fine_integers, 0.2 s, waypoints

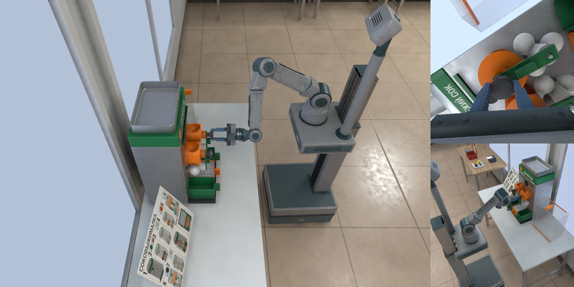R 660 185 319, 100 -5 0, 2 44 -90, 40. Base. Camera 675 1311 1547, -1 -65 -76, -100 4 -1
66033,18546,31861,-8373,14197,-9059,4017,0,0,0

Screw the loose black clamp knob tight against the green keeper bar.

66088,18830,31967,-4579,15289,-5191,3033,0,0,0
